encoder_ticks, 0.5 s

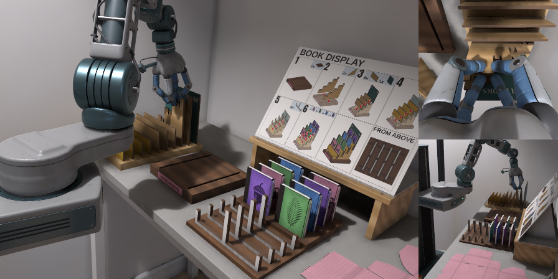R joints -22 -31 15 105 14 48 -14, 514 350 179, 24 4 -97, 56 81 17, 21, tips 0 -20 158, 20 0 157, 0 20 157, -20 0 157. Torso joints 592. Base. Camera 2 -690 492, 50 79 -36, 86 -51 8
1801,1699,2221,3248,2212,2596,1893,21,0,-20,158,20,0,157,0,20,157,-20,0,157,592,0,0,2048

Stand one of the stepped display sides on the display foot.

1804,1697,2230,3259,2204,2575,1900,21,0,-19,158,20,0,158,0,20,158,-20,0,158,592,0,0,2048
